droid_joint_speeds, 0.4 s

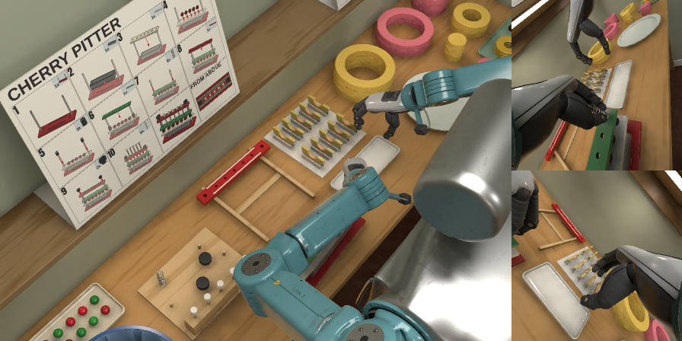R joints 26 85 -52 122 39 -35 46, 397 -353 143, 7 2 -100, 97 23 7, 53, tips 15 13 125, 24 80 126, 6 81 126. L joints 59 -5 -93 94 21 -70 60, 335 -189 122, 5 -5 -100, -71 70 -7, 5, tips 15 -36 124, 24 -55 126, 6 -57 125. Torso joints 440. Base. Camera -44 588 1383, 38 -44 -82, -76 -65 0

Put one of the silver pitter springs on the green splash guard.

[0.00, 0.00, 0.00, 0.00, 0.00, 0.00, 0.00, 0.45, 0.000, 0.000, 0.000, 0.000, 0.000, 0.000, 0.000, 0.000, 0.000, 0.00, 0.00, 0.00, 0.00, 0.00, 0.00, 0.00, 0.89, -0.002, 0.024, 0.006, 0.003, -0.016, 0.003, 0.000, -0.014, 0.003, 0.000, 0.000, 0.000, 0.000]
